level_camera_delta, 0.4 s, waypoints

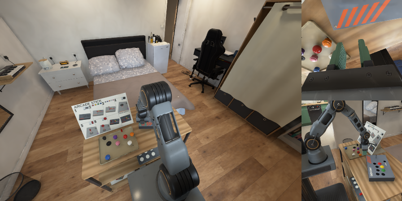R -63 698 485, 1 100 0, 100 -1 3, 30. Base. Camera 817, 0 67 74, 100 0 0

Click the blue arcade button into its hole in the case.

R391517404 B500500500
